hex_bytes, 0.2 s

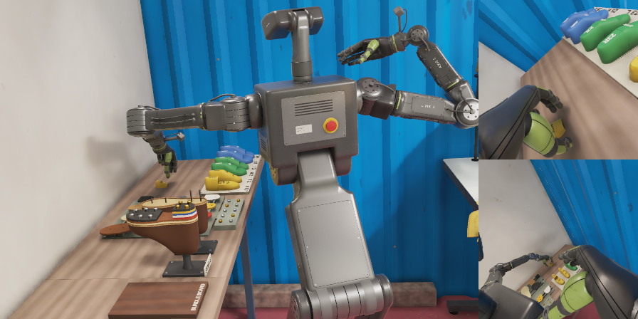R 354 208 1759, -87 40 -29, -35 -8 93, 96, tips 15 -12 123, 21 106 124, 4 106 125, -13 107 122, -28 104 102. L -343 633 2034, -2 100 0, -16 -1 -99, 53, tips 15 -13 124, 24 -81 126, 7 -81 125, -10 -40 66, -21 -39 59. Base. Camera 694, -3 29 96, 100 9 0

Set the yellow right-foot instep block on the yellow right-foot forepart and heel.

8008058018008008000008008008008008008008008008008008008008008008006137778427F683080F72C800800800800800800800800800800800800800800800800800800
